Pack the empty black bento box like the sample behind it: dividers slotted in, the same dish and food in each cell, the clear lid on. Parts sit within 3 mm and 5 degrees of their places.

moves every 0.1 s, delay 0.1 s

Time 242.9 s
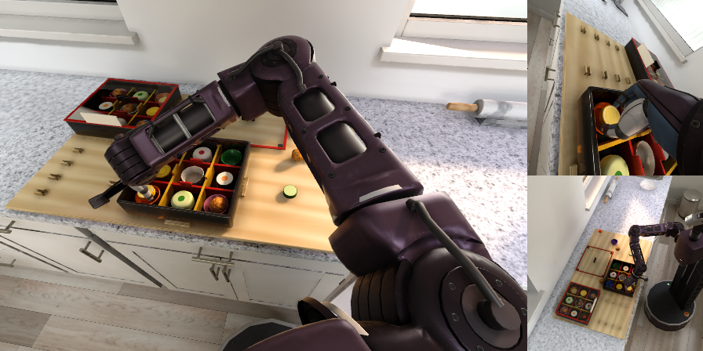C552 R430611328500600500433500574020t513516605i513562606m505537557r492534551l482533547e507543330

hold
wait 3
R500498499t500502500i500498500
Rt500501500i500499500
R500497499t500498500i500502500
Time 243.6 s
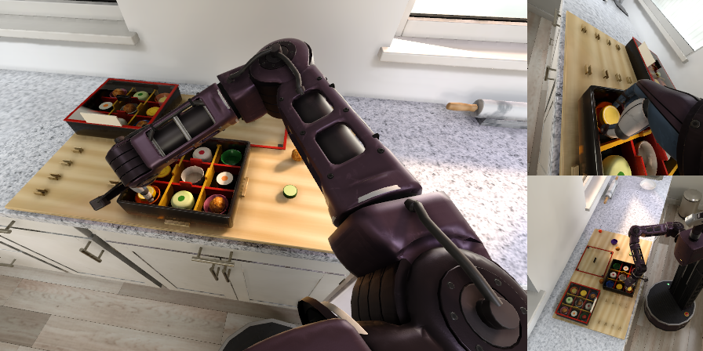C552 R430612328500600500433500574021t513516605i513562606m505537557r492534551l482533547e507544330

R500497498t500496500i500504500
R500496498t500492500i500508500m500500501r500500501l500500501
R500495498t500494500m500500503r500500502
R500491499t500497500i500503500m500500504r500499502l500500501
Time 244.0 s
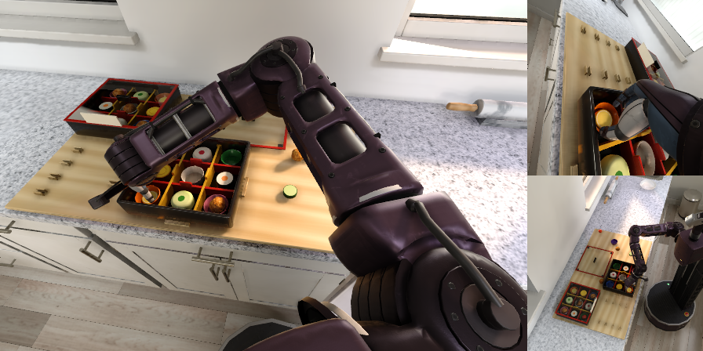C552 R430611328500600500433500574029t513510605i513568606m505537558r492534552l482533547e507543330

R500485499r500499502l500500501e501488499
R505476501m500500502r500500502l500500501e508481500
R514469504r500500502l500500501
R531474511l500500501
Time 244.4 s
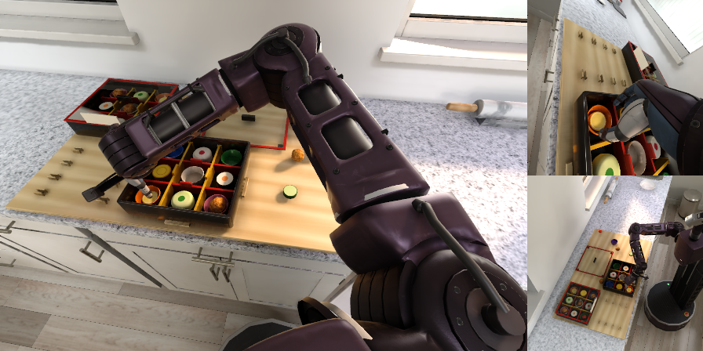C552 R431604328500600500433500574032t513509605i513570606m505537562r492534554l482533548e508539330

R547483517l500500501
R557492521e560494506
R558495521l501500501e562496502
R557497521e563500498
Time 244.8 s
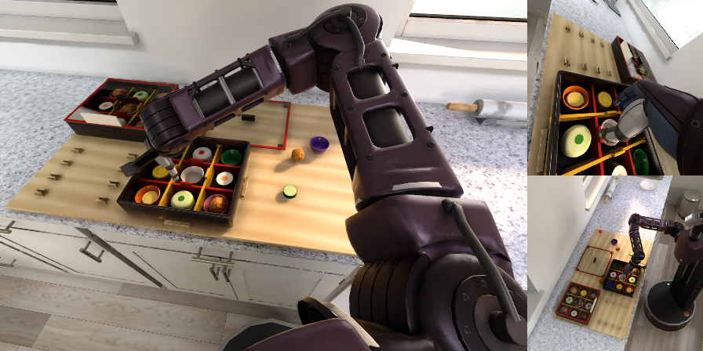C552 R449598335500600500433500574032t513509605i513570606m505537562r492534555l482533549e526534333

R556498521e562502493
R556499521
R558499521
R558499521
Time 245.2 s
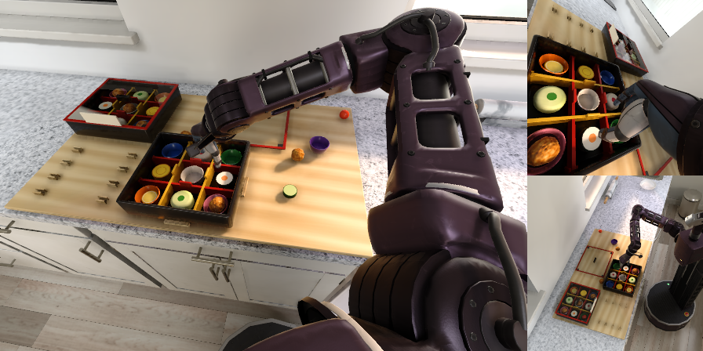C552 R471597344500600500433500574032t513509605i513570606m505537562r492534555l483533550e550535330

R558500521
R557499522e551510473
R557499522
R556499521
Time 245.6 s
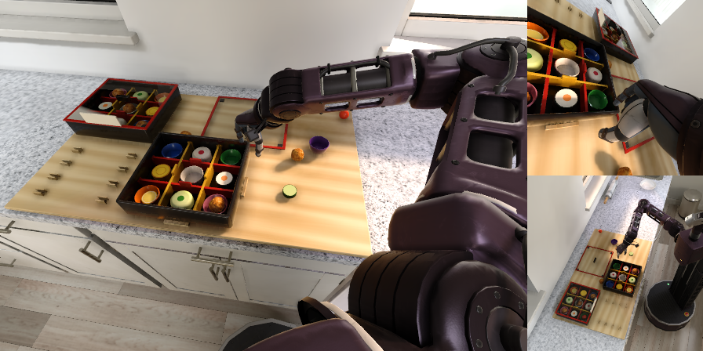C552 R493597352500600500433500574032t513509605i513570606m505537562r492534555l483533550e572540321

R557501521
R555503521
R550505519
R536511514
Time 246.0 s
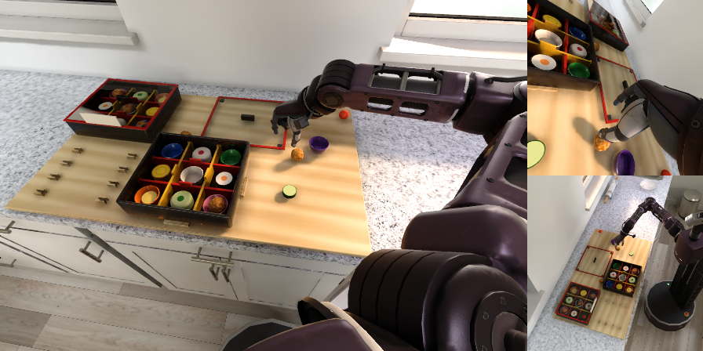C552 R515598361499600500433500574032t513509605i513570606m505537562r492534555l483533550e586546310

R520516508
R507516503
R502512501
hold
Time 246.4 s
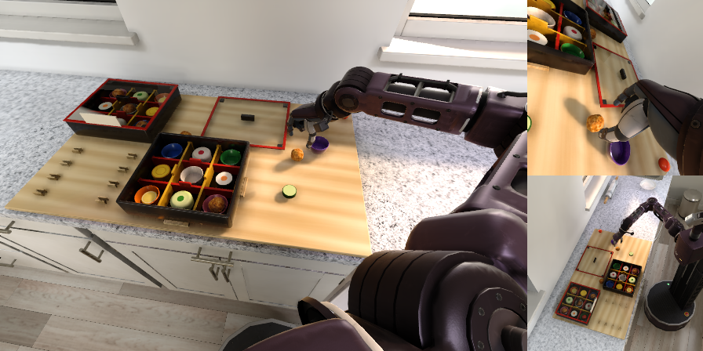C552 R523603364500600500433500574032t513509605i513570606m505537562r492534555l483533550e590549306

R499502499
hold
hold
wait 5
R498510500t500502500
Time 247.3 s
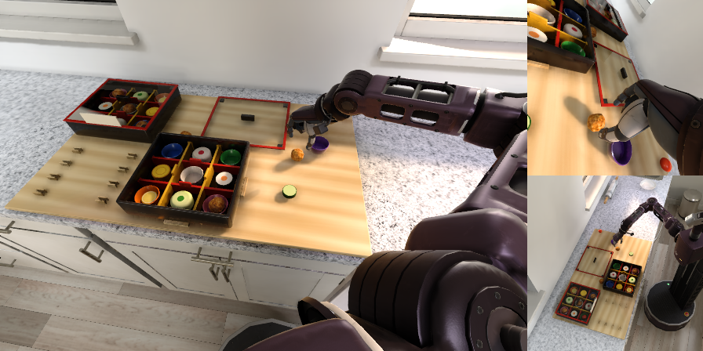C552 R523604364500600500433500574032t513509605i513570606m505537562r492534555l483533550e590550306

R498519500500501500500t500507499i500495499m500500499r500500498l500500499
R498525500t500501500i500500499m500500501r499500500l500499500
R498524499t500507499i500494499m500500499r500500499l500500499
R499518499t500499500i500501500m500500501r500500501l500500501
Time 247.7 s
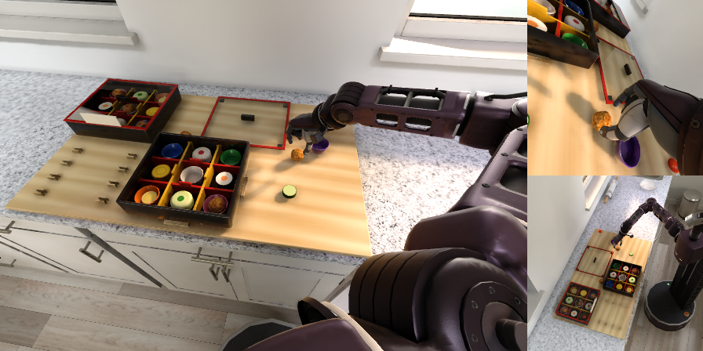C552 R522611364500600500433500575027t513512604i513567605m505537562r491533555l482533550e589550307

R500512499i500500501
Ri500502500
hold
hold
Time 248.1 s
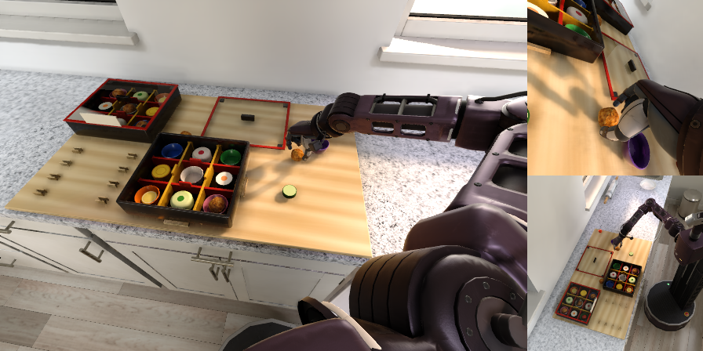C552 R522616364500600500433500575027t513512604i513567605m505537563r492534555l482533550e588550308

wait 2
Rt500505500i500495500
hold
Rt500505500i500495500
Rt500504500i500496500
Rt500504500i500496500
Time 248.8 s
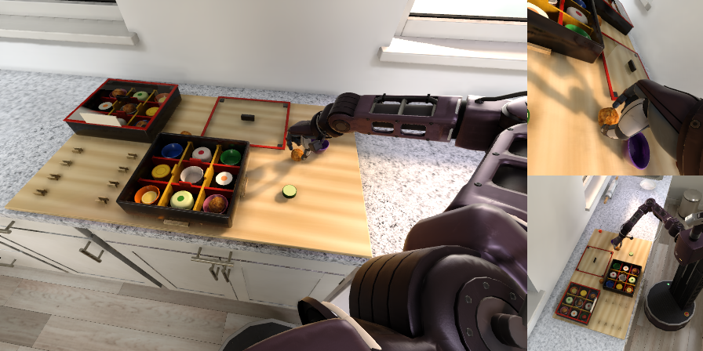C552 R522615364500600500433500575020t513517604i513562605m505537563r492534555l482533550e588550308

Ri500496500
Rt500501500i500499500
Rt500504499i500497499m500500498r500500499l500500498
Rm500500497r500500498
Rt500505499i501496499r500500497l500500498
Rm500500497l500500498
R499498499i500495500r500501498
R499494499m500500498l500501498
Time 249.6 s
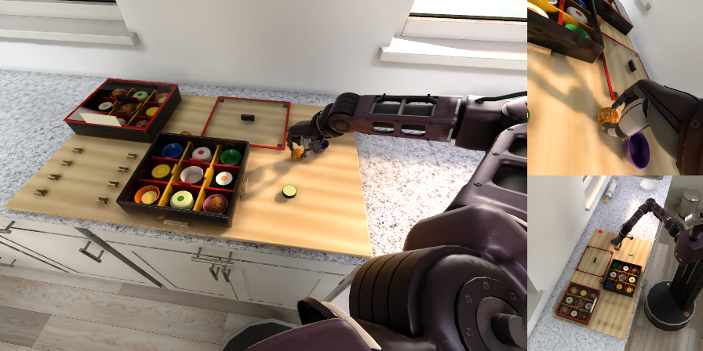C552 R522616364500600500433500575016t513519604i513560605m505537559r492533553l482533548e588550308

R499487499r500501499
R499480500t500505499i501495499r500501499
R499475499t500506499i501494499m500500499
R494471499r500500499
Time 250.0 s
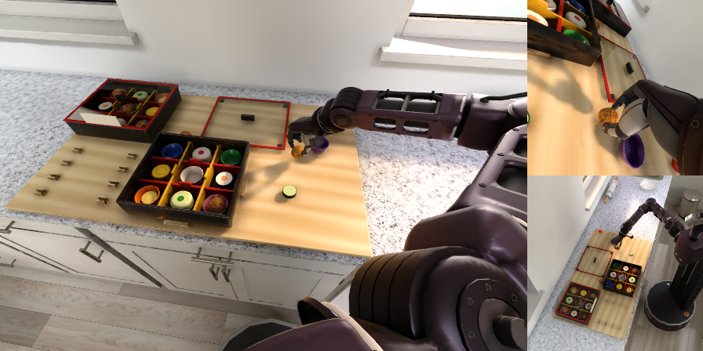C552 R522611364500600500433500575016t513519604i512559605m506537557r492535551l482534546e589550307

R486469499
R471472500
R455480501t501506499
R443489501r500500499l501500499
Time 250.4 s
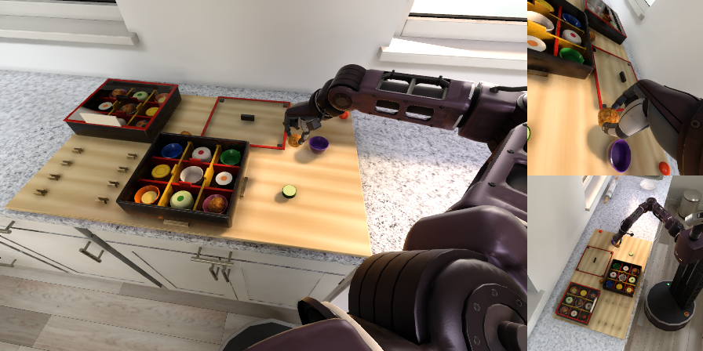C551 R518600364500600500434500575016t513519604i513559605m506537557r492535550l482534546e588548309

R439495501m500500499
R438497500t501507499i501494499l500500499
R438498500
R439499500i501493499
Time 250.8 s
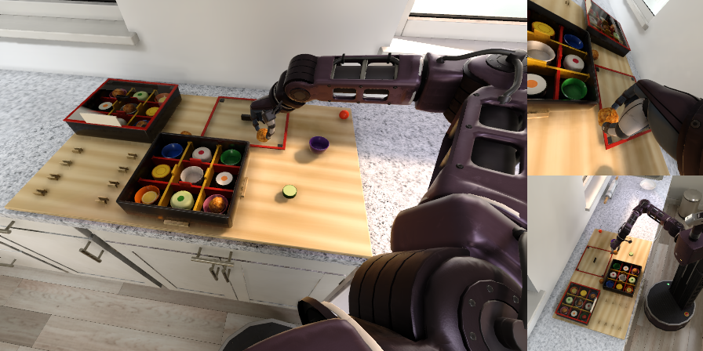C552 R495597365500600500433500575016t513520604i513559605m506537556r492535550l482534545e572542321

R439499500t500508498i500492498m500501499r500501499
R439499499t500508499l500501499
R439499500i501492498e445495514
R440499500
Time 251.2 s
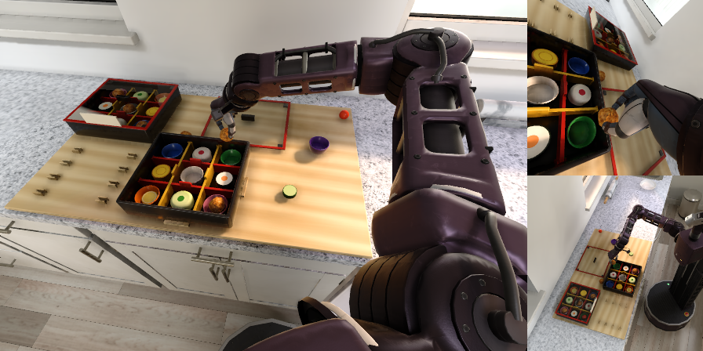C552 R472597365500600500433500575016t513520604i512559605m506537555r492535549l482534544e552540331

R440499500500499500500
R441500499
R444501499
R454505499
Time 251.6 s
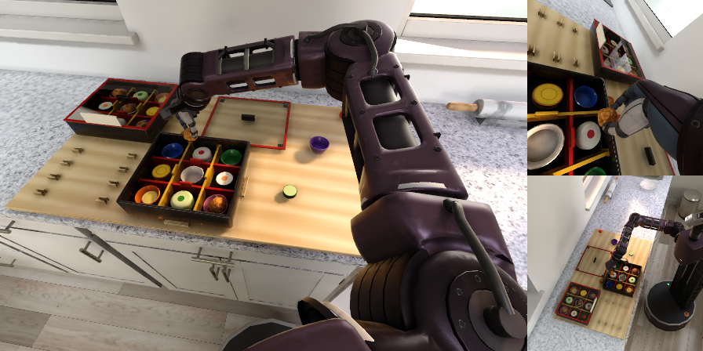C552 R449597365501600499433501574016t513520605i513558605m506538555r492536549l482535544e530539334

R469510499e469506496
R484513500
R494511500
R499506499
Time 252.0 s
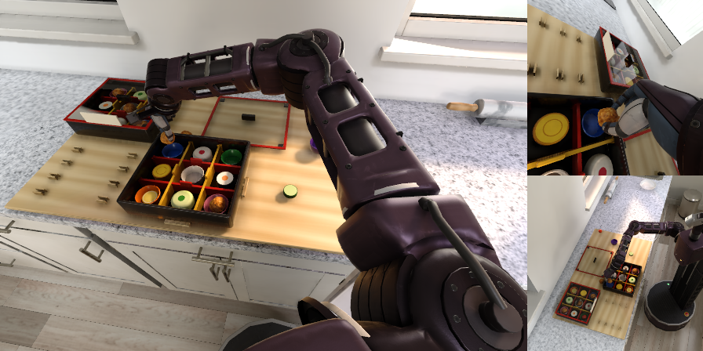C552 R436601366500600499433501574016t513520605i513558605m506538555r492536549l482535544e516542332

R500503498
hold
hold
hold
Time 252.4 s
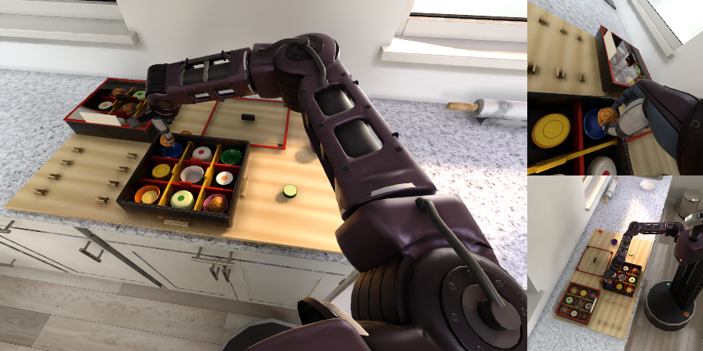C552 R435602366500600499433501574016t513520605i513558605m506538555r492536549l482535544e515543332

R500499499
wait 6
R501507498t502508498m500500499
R501516498
R501522498
R500520499
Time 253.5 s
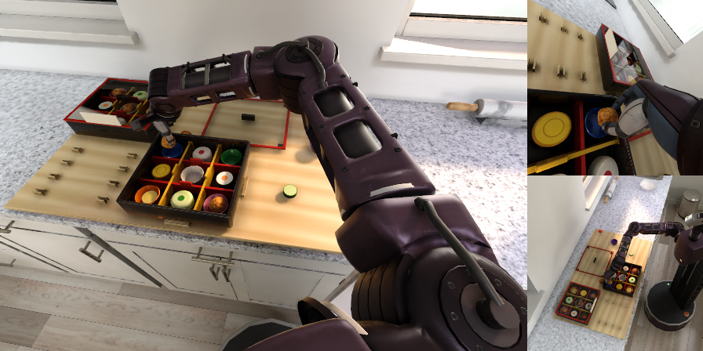C552 R436605366500600499433501574016t514520605i513558605m506538554r492536549l482535544e515544333

R500515499
R500509499
R500504498
hold
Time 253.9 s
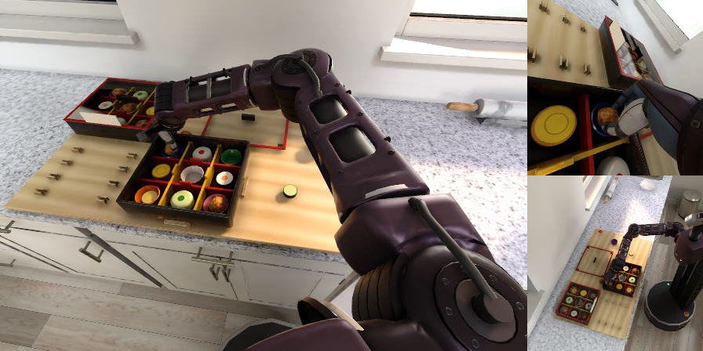C552 R436612366500600499433501574016t514520604i513558605m506538554r492536549l482535544e515548333

hold
hold
Rt500508499
hold
hold
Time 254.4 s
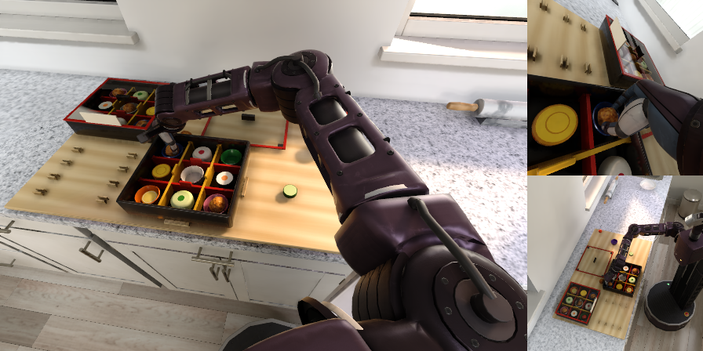C552 R436612365500600499433501574016t514520605i513558605m506538554r492536549l482535544e515548333

Rt500504499i500496499
Rt500500499i500500501
Rt500498500i500502500
Rt500497500i500503500
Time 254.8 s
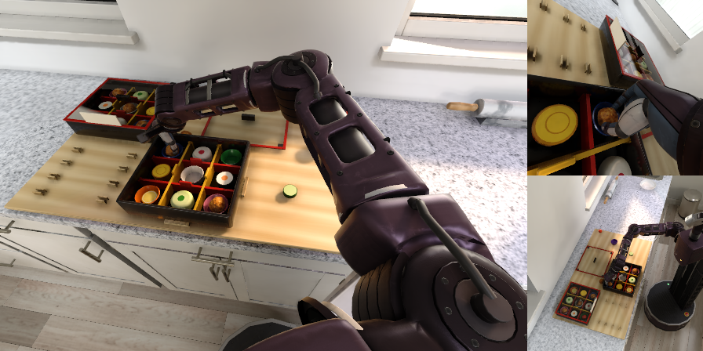C552 R436612365500600499433501574017t513519604i512560606m506538554r492536549l482535544e515548333

hold
Ri500501500m500499502r500500501l500500501
R500499499m500499505l500499503
R500498499m500500505r500497503
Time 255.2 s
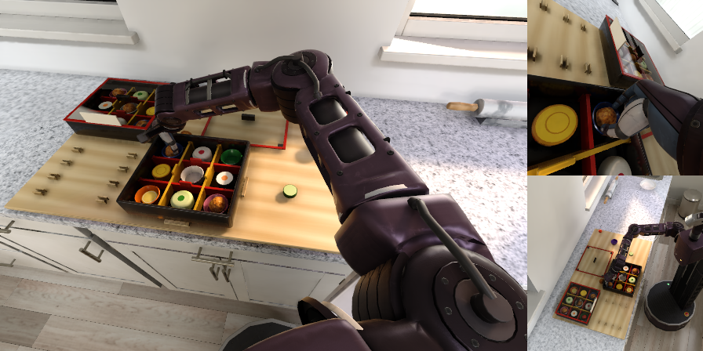C552 R436612365500600499433501574020t513516605i512562605m506537555r492536549l481535544e515548333

R500496499t499500500m500500505r500498503l501499504
R499495498m500500504r500499503l501499502
R499492498l501499502
R499490498r500500502
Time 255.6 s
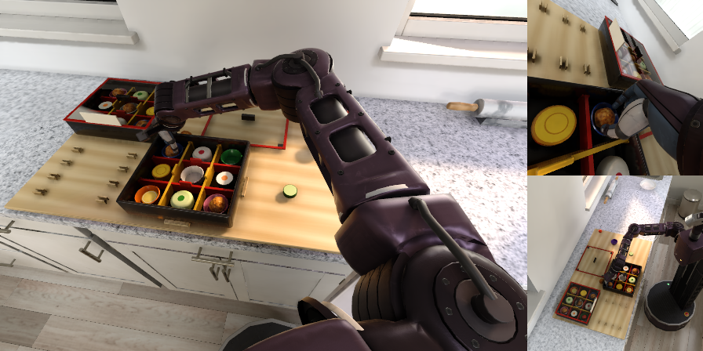C552 R436611365500600499433501574020t513516605i513562605m506537561r492534553l482533548e515548333

R500482499501499500500l500500501
R500473499501496500500r500500502l500500501e505484500
R503468508500491500500
R507472522500487500500
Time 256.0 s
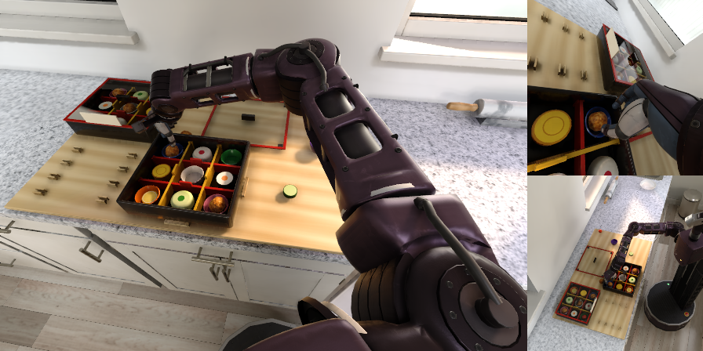C552 R436603366500600500431500572020t513516605i513562605m506537562r492533555l482533550e516545333

R511484535500485500500
R513498540500485500500
R510509533500487500500
R506515520501490500500
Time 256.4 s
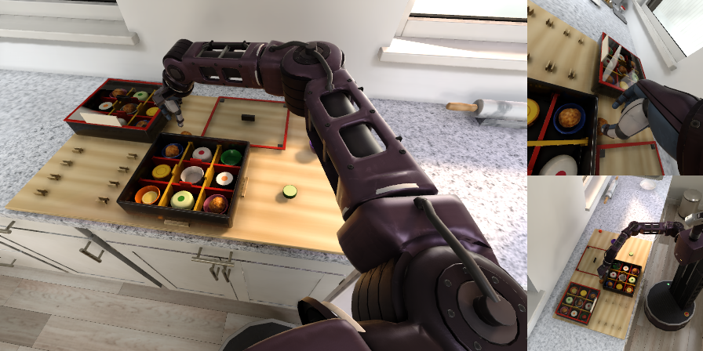C552 R440599379500600499418500558020t513516605i513562605m506537562r492533555l482533550e517545333

R502514507501493500500
R501510501501495500500
R500506499
hold
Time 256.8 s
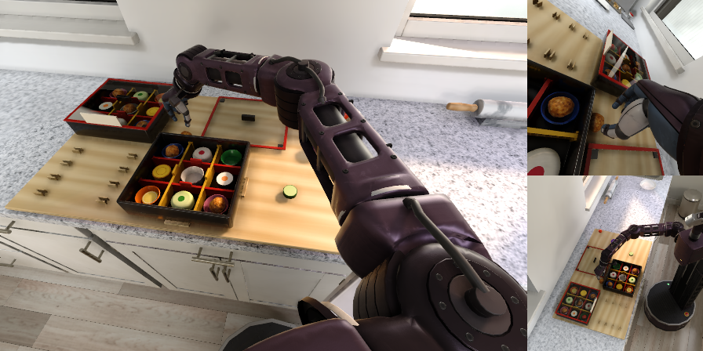C552 R441604383500600500413500550020t513516605i513562605m506537562r492533555l482533550e515551333

hold
hold
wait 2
R500509499t500495500i500505500
R499519499
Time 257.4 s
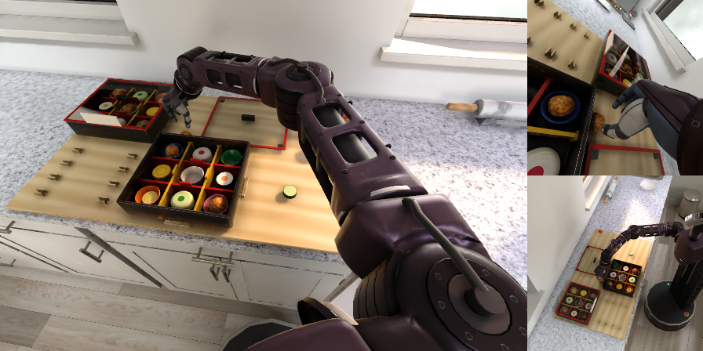C552 R441604383500600500413500550021t513516605i513562605m506537562r492533555l482533550e515552333

R499526498
R499523498
R500517498
R500511499
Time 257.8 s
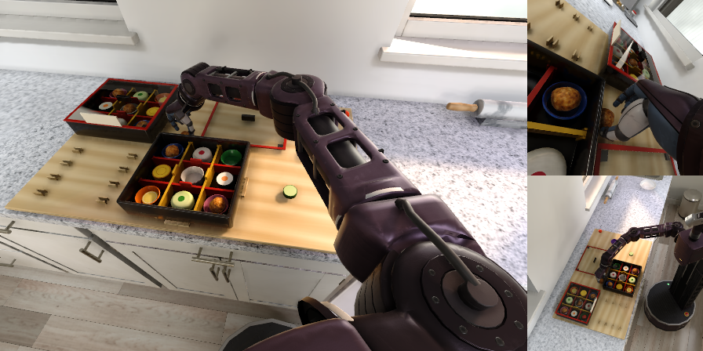C552 R441613382500600500413500550027t512512605i513567605m506537562r492533555l482533550e514557332

hold
hold
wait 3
Rt500506500i500495500
hold
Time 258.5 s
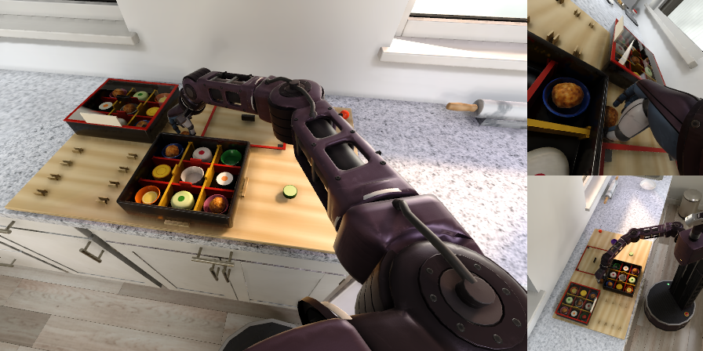C552 R441616383500600500413500550027t512512605i513567605m506537562r492533555l482533550e513559332

Rt500506500i500495500
Rt500505500i500495500
Rt500504500i500495500
Rt500505500i500497500
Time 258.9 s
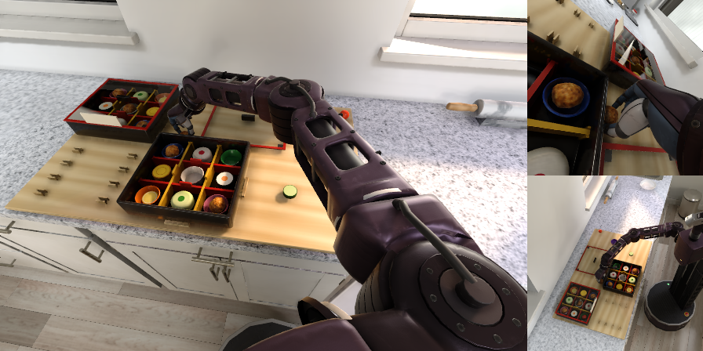C552 R441615383500600500413500550018t513518605i513560606m506537562r492533555l482533550e513559332

Rt500504499i500496499
Rt501506498i501493498m500500498r500500498l500500498
Rm500500497
Rt501508499i501492499r500500497
Rm500500497l501500498
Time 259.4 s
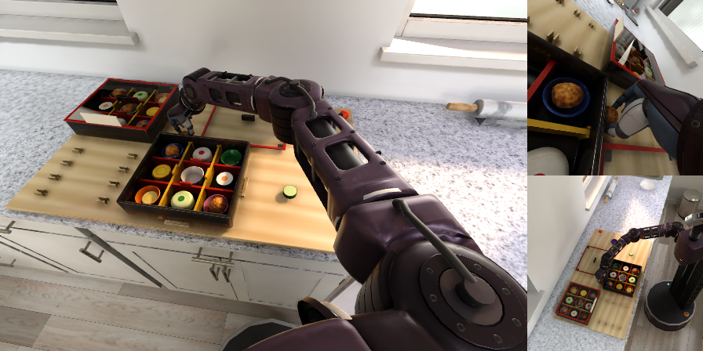C552 R441616383500600500413500550016t513519604i513559605m506537560r492533553l482533548e513559332

R500498498r500500498
R500494498t500508498i501492498m500500497r500500498l501500498
R500487498r500500498
R499480499t500508498m500500498l500501498e502485501
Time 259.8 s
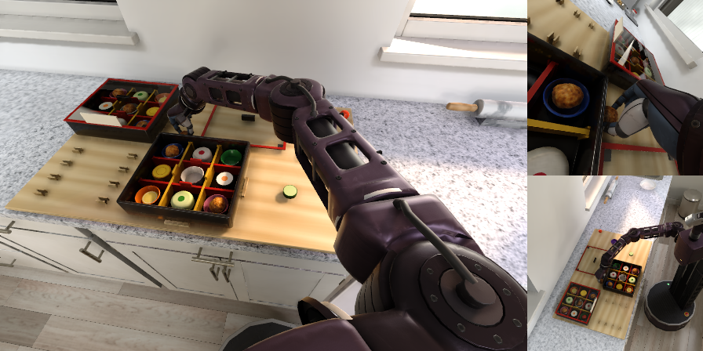C552 R441614382500600500413500550015t513520605i513558605m506537556r492533551l483533546e513558332

R500475499e502483502
R500473499m500501498r499501499
R500472498
R500471498
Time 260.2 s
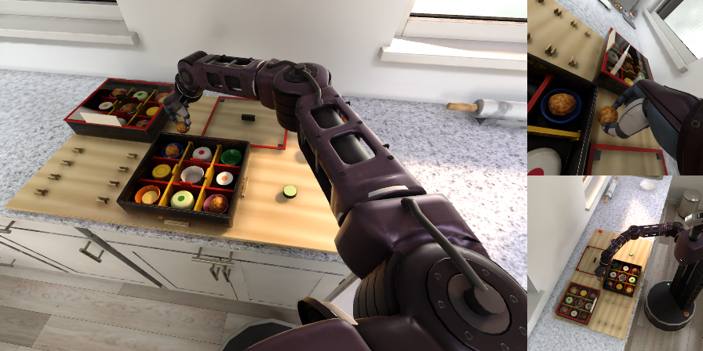C552 R441605383500600500413500550015t512520604i513558605m506537554r492534549l482534545e514553332

R500468498
R503471487
R509477469r500501499l500501499
R515486452e542475503
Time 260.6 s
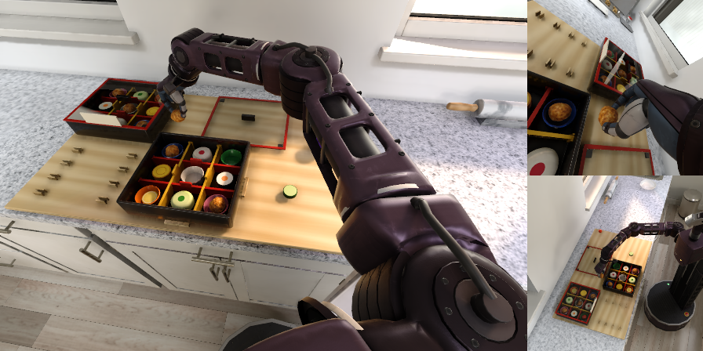C552 R442594380500600500413500550016t512520604i513558605m506538554r491534549l482534544e517547333

R519492444e542478501
R519497442500500499500
R518500442
R516506446
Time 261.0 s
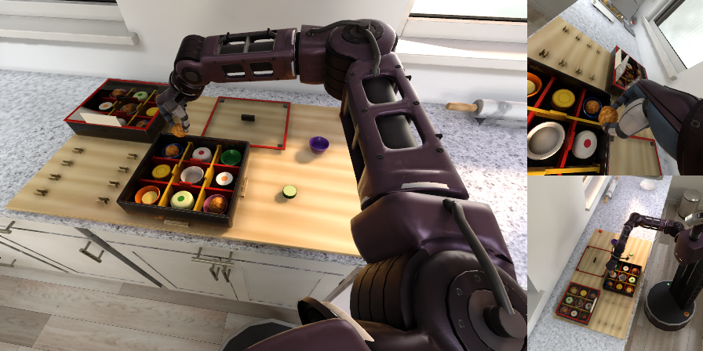C552 R448592360500600501413500550016t512520604i513558605m506538554r492535548l482535544e532539334

R514515453
R510523467t502509498r500501500
R505525482
R501521494e500508501
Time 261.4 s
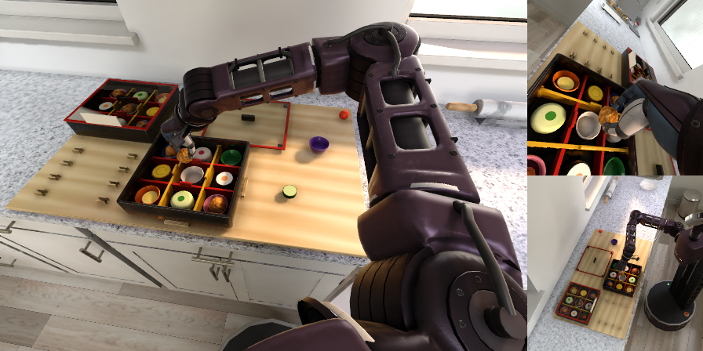C551 R453598344500600501413500550016t513520604i513558605m506538554r492535548l482535544e539539333

R499514498
R499507499
hold
hold
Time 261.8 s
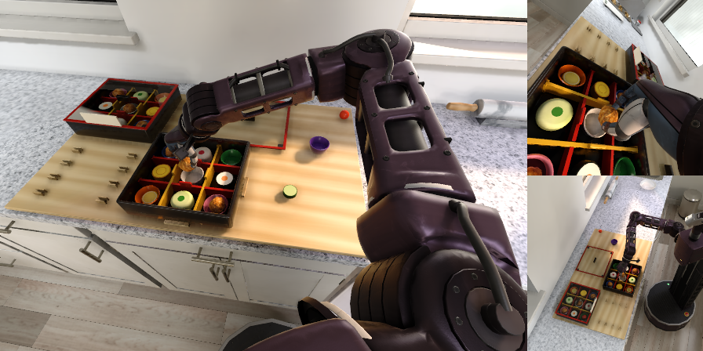C552 R453602344501600500413500550015t513520604i513558605m506538554r492536548l482535544e539542333

hold
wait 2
R500508498
R500517498
R500523498
